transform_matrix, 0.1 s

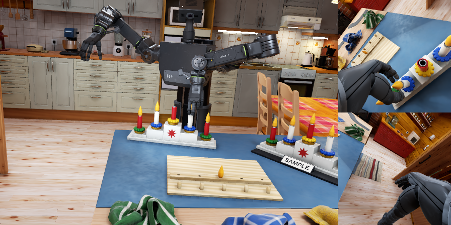R 494 -282 337, 0 0 -100, 100 0 0, 81, tips 13 -10 103, 18 89 104, 3 90 105, -11 90 102, -24 88 86. L 416 184 156, -36 -12 -92, -88 -28 38, 29, tips 12 -18 104, 20 -60 105, 5 -60 105, -8 -34 55, -18 -33 50. Base. Camera 1595 601 480, -88 -39 -26, -42 90 7
right matrix: 0.000 1.000 -0.002 0.494 1.000 0.000 0.000 -0.282 0.000 -0.002 -1.000 0.337; gripper: 0.081; thumb: 0.013 -0.010 0.103; index: 0.018 0.089 0.104; middle: 0.003 0.090 0.105; ring: -0.011 0.090 0.102; little: -0.024 0.088 0.086
left matrix: 0.306 -0.881 -0.361 0.416 -0.952 -0.282 -0.119 0.184 0.003 0.380 -0.925 0.156; gripper: 0.029; thumb: 0.012 -0.018 0.104; index: 0.020 -0.060 0.105; middle: 0.005 -0.060 0.105; ring: -0.008 -0.034 0.055; little: -0.018 -0.033 0.050
base: 0.000 0.000 0.000

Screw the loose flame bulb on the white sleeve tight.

right matrix: 0.000 1.000 -0.001 0.494 1.000 0.000 0.000 -0.283 0.000 -0.001 -1.000 0.336
left matrix: 0.849 -0.492 -0.193 0.414 -0.529 -0.786 -0.319 0.184 0.005 0.373 -0.928 0.156
